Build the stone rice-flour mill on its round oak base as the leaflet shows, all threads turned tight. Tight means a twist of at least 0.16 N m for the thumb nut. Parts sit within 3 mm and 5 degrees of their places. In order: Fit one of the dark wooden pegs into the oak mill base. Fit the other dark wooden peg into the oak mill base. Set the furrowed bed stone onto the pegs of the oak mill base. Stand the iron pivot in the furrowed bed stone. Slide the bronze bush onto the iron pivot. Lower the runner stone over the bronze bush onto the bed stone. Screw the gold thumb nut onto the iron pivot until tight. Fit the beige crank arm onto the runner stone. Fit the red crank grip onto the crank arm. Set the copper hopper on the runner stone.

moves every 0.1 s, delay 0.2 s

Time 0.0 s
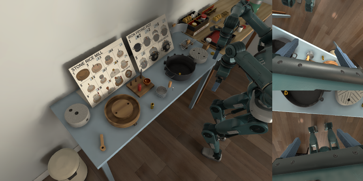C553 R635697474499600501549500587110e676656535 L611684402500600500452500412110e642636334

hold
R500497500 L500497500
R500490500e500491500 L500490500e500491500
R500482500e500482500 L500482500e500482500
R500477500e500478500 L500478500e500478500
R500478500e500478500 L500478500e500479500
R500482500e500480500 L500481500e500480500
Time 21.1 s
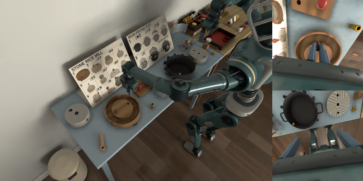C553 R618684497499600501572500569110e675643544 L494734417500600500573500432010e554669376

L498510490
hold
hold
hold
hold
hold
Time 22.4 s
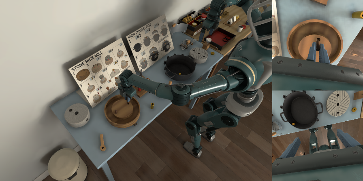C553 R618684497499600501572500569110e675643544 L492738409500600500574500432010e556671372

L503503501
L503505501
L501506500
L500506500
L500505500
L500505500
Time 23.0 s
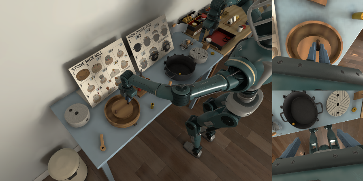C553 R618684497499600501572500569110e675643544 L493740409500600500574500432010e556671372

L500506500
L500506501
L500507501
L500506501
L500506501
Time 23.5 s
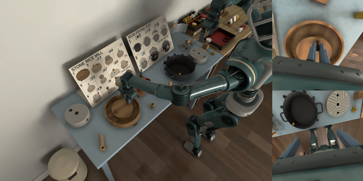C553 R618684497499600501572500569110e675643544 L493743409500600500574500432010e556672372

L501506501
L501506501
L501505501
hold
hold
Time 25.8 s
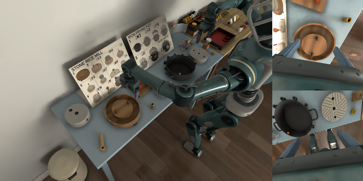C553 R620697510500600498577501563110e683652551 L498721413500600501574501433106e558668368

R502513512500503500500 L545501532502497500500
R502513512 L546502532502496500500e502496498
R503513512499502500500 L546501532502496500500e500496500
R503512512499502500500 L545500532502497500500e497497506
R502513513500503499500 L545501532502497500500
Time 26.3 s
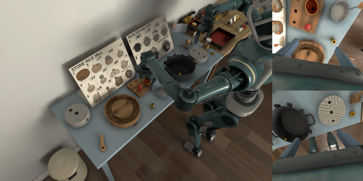C553 R621705516501600498580501560110e687657553 L521720429498600504578504438110e560668363

R502513512500503499500 L546500532503497500500
R502513512499502500500 L546501531502497500500
R503513513499502500500 L546500532502497500500
R503513513500502500500 L545500532503496500500e491490526
R502512513500503500500 L545501532503496500500e491489530
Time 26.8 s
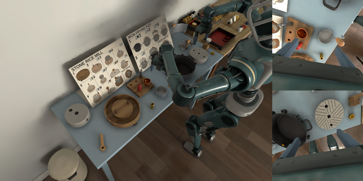C553 R622712523501600496583501556110e691661555 L546719447496600507582507443110e557666369

R502513512e506503502 L545500532504495500500e492490535
R502513512499502499500 L544500533505493500500e493490537
R503512512500502499500 L544500533506492500500
R503513512500503500500 L545500533506490500500
R502513513500503500500 L545499533507489500500
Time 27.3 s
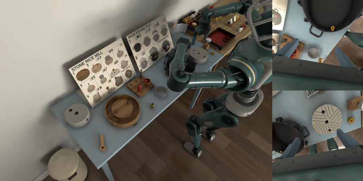C553 R624719530502600495585501553110e694664556 L570719465494599513587511451110e552660387

R502513512499502500500 L544499533508489500500
R503513512499502500500 L544500533508489500500e508490553
R503513513500502499500 L545500534508488499500e512491555
R503513513500502499500 L545499534508488499500e517492555
R502513512499502500500 L545499533509488499500e521495554
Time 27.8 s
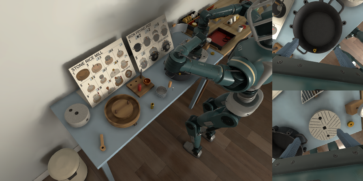C553 R625726537502600494587501549110e697668557 L594719483489597523594517471110e553656414

R502513512499503500500 L545499533509489499500e525497552
R502513512 L545500533508489498500e529499550
R502513511500502500500 L544500533508489498500e533500547
R502513511500502500500 L544500533509489498500e536502544
R502513510500502499500 L542506531511488497500e536507539
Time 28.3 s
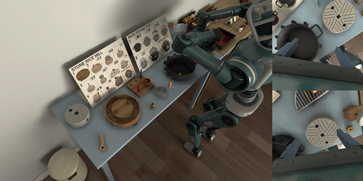C553 R626733544503600493589501545110e699671558 L618719502484593534598519495110e566653444

R502512508 L538513529512486496500e534512534
R501511506500501500500 L528524522512486496500e528518527
R501511506500501500500 L516532514512487496500
R501511505500501500500 L507541507513487495500
R500509503500501500500 L501545503512488495500
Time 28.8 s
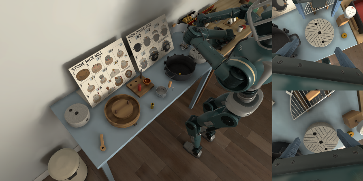C553 R627740549503600492591500542110e699674558 L638725518478586547597513522110e584658464

R500508502 L500540500509491496500
R500506501 L500531500505495497500
R501503500 L500517500502498499500
R500501500
L500500499500500500500
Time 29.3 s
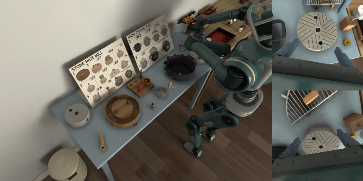C553 R627744551504600492591500541110e699676558 L640746521474578558591500540110e589674469

hold
L499500500
R500501499 L498502500
R500503498 L497503499
R499505498 L497504498500500499500
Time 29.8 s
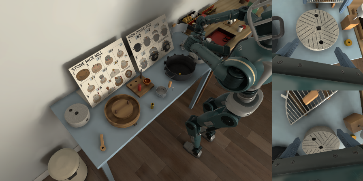C553 R627745551504600492591500541110e699676558 L640747520474577558591500541110e589675469

R499505498 L498505498
R500505499 L499505499e502499501
R500506500 L500505500e501498501
R500506500 L500505500e502501501
R500506500 L500505500e500503500
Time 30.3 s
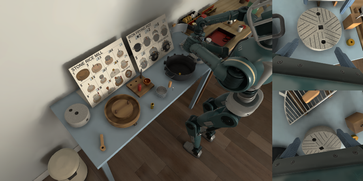C553 R627747550504600492591500541110e699677558 L639750520475578558591499541110e588676468

R500506500 L500505500
R500506500 L500506500
R500505500 L500506500
R500504500 L500504500
hold
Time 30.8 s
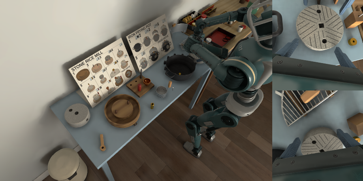C553 R627750550504600492591500541110e698679558 L639752520475578558591499541110e589677469

hold
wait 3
L500499499
hold
hold
R501501500 L500502500
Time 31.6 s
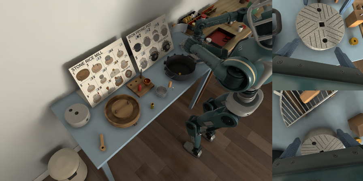C553 R627751550504600492591500541110e698679558 L639753519475578558591499541110e589678469

R501507500 L500508501
R501512499499501500500 L501513503
R502511496 L499511506499500500500
R504506492 L497506508
R504502490 L496502510
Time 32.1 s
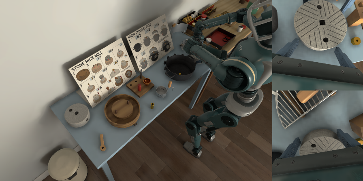C553 R627755549503600491592500540110e698681557 L639757520475578558591500541110e590680469

R505501489 L495501512
R505501488 L495501513
L495501513502500501500
hold
hold
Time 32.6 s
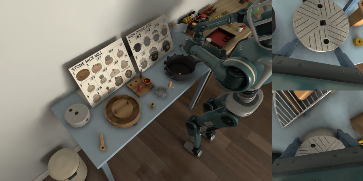C553 R628755549502600495592501540110e699681558 L638758521475579555591500541110e590681469

R505488488 L495488512503501501500
R505474488496501498500 L494473512503502501500
R505457489496504498500e501491501 L491455512504506502500e486468494
R506449488496508498500e508478503 L489446510504510502500e482460489
R507447489496511499500e509471501 L488443511505513502500e480459484
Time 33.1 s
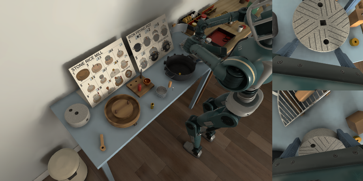C553 R629749549502600496593500537110e701679558 L639752521477580555592500539110e589678469

R507447489495513499500 L488442511505514502500e478460479
R507447488495513499500 L489442511505515501500e478462475
R506447488495514499500 L489441511506515501500e478465472
R503448484495515500500 L487442508506516501500e477469468
R500450478496516500500 L483444503506517501500e475474462
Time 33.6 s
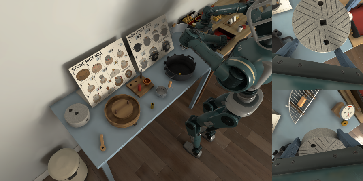C553 R632722550501600495599500513110e706667558 L635726520491581557599500515110e578658459

R493458469496516500500 L478452495507518500500e471481453
R486467460495517501500 L472461487507518500500
R480479452495516501500 L468473480506518500500
R476487449496515502500 L467482477506516499500
R478493453496512502500 L473487481506513499500
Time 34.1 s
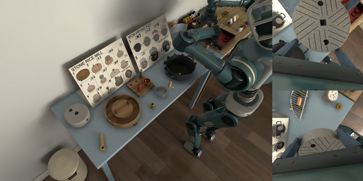C553 R630702541499600495598500481110e705657557 L623705512511581557598499483110e564646436

R481494460495508502500 L480490487506510499500
R488495473495504503500 L492491498
R494495482
hold
hold
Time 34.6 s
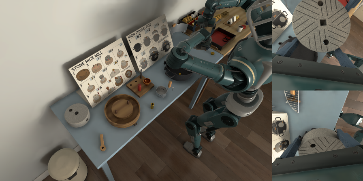C553 R623701527499600496593499463110e694653554 L611704499521581555594499465110e554651412

L503490510
hold
B500501500
B500502500
B500504500
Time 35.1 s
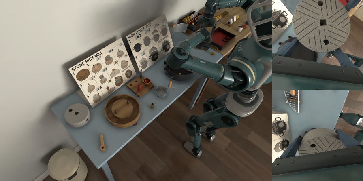C553 R623701527499600496593499463110e694653554 L612704499521581555594499465110e554651412

B501505500
B501507500
B501508500
B501509500
B501509500
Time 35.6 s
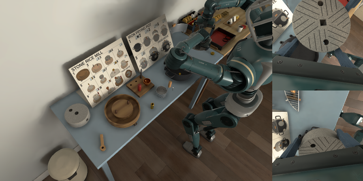C553 R621701526499600496593499463110e693653553 L610704498521581554594499465110e552651410

B501510500
B501510500
B501510500
B501510500
B501509500
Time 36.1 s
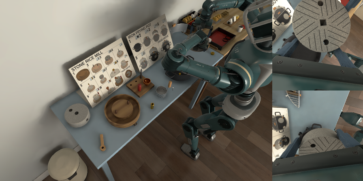C553 R617701522499600496593499463110e689653550 L605704494521581555594499465110e548651407

B501508500
B501507500
B501506500
B500505500
B500503500
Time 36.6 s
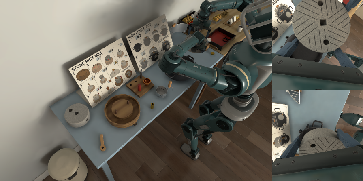C553 R613701519499600496593499463110e685653547 L602704492521581555594499465110e544651404

B500502500
hold
B500501500
B500503500
B501505500
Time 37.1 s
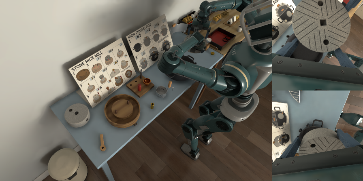C553 R612701519499600496593499463110e683653546 L601704491521581555594499465110e543651403

B501506500
B501507500
B501509500
B501509500
B501510500
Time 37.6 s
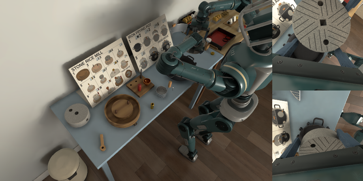C553 R610701517499600496593499463110e681653544 L598704489521581554594499465110e541651402

B501510500
B501510500
B501510500
B501510500
B501509500
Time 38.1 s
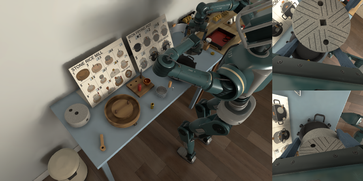C553 R605701513499600496593499463110e677653541 L594704486521581555594499465110e536651398

B501507500
B501506500
B500505500
B500504500
B500503500
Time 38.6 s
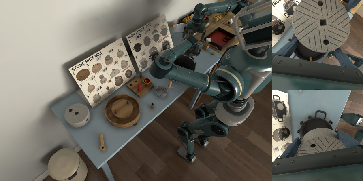C553 R602701511499600496593499463110e673653538 L590704483521581554594499465110e533651396

hold
B500501500
B501502500
B501504500
B500506500
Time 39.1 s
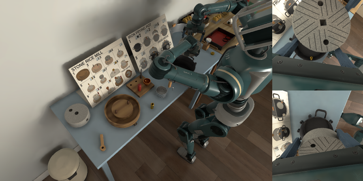C553 R601701510499600496593499463110e672653537 L590704482521581554594499465110e532651395

B500507500
B501508500
B501509500
L503491511 B501510500
B501510500
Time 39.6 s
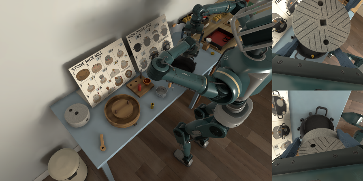C553 R598701508499600496593500463110e670653535 L587704480521581555594499465110e529651393

B501510500
B501510500
B501509500
B501509500
B501508500
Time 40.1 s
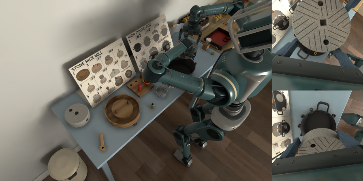C553 R594701504499600496593499463110e666653532 L582704477521581555594499465110e525651389

B501507500
B501505500
B500504500
hold
hold
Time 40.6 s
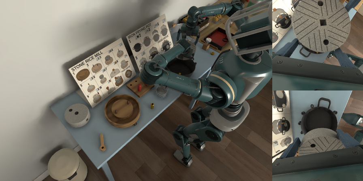C553 R591701502499600496593499463110e662653529 L579704474521581555594499465110e522651387

B501501500
B501503500
B501504500
R495495486 B500506500
B500507500
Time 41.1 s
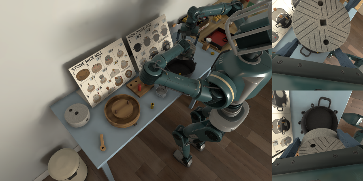C553 R590701502499600496593499463110e661653529 L578704474521581554594499465110e521651386

B501508500
B501509500
B501510500
B501510500
B501510500
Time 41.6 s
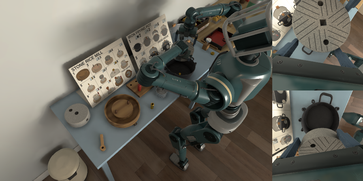C553 R586701499499600496593499463110e658653526 L575704471521581554594499465110e518651384

B501510500
B501509500
B501509500
B501508500
B501507500
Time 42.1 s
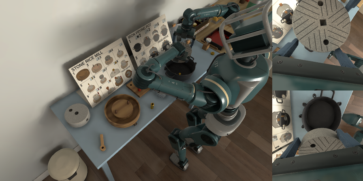C553 R582701495499600496593499463110e654653523 L571704468521581555594499465110e513651380

B501506500
B500505500
hold
B500501500
hold
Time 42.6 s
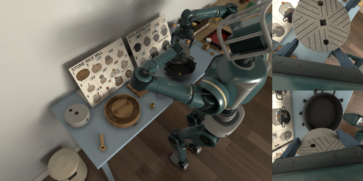C553 R580701493499600496593499463110e651653521 L568704466521581555594499465110e510651378

B501502500
B501504500
B500505500
B500506500
B501507500
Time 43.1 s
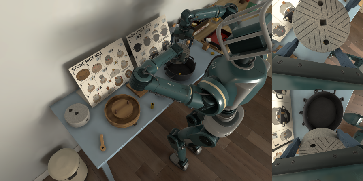C553 R579701493499600496593499463110e650653520 L567704465521581554594499465110e510651378

B501509500
B501510500
B501510500
B501510500
B501510500
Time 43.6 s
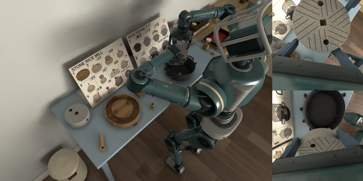C553 R575701490499600496593499463110e647653518 L564704462521581555594499465110e506651375

B501510500
B501509500
B501508500
B501508500
B501507500
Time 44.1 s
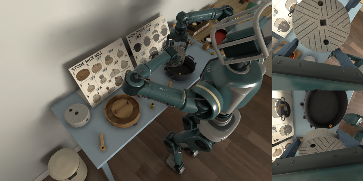C553 R571701487499600496593499463110e643653514 L559704459521581555594499465110e502651372

B501505500
B500503500
B500502500
hold
B500501500
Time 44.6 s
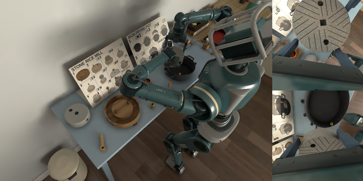C553 R569701485499600496593499463110e640653512 L557704457521581554594499465110e499651370

B500503500
B500505500
B501506500
B501507500
B501508500
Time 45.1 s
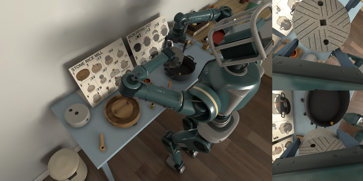C553 R568701484499600496593499463110e639653511 L556704456521581555594499465110e499651369

B501509500
B501509500
B501510500
B501510500
B501510500
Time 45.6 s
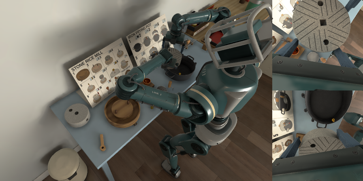C553 R564701481499600496593499463110e636653509 L552704453521581555594499465110e495651366

B501510500
B501509500
B501508500
B501507500
B501506500
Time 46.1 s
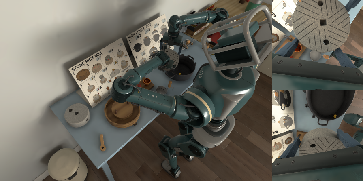C553 R559701478499600496593499463110e631653505 L548704450521581555594499465110e491651363

B500504500
B500503500
hold
hold
B500501500
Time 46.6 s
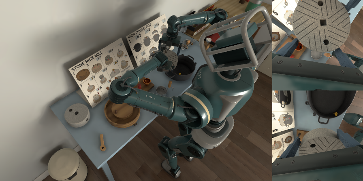C553 R558701476499600496593499463110e629653504 L546704449521581555594499465110e488651361

B500504500
B501506500
B501507500
B501507500
B501508500
B501509500
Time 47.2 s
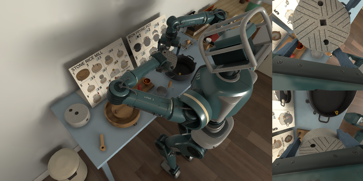C553 R556701475499600496593499463110e627653502 L544704447521581555594499465110e487651360

B501510500
B501510500
B501510500
B501510500
B501510500
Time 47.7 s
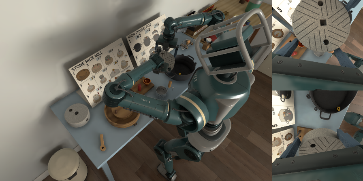C553 R552701472499600496593499463110e623653499 L540704444521581555594499465110e483651357

B501509500
B501507500
B500506500
B500505500
B500503500
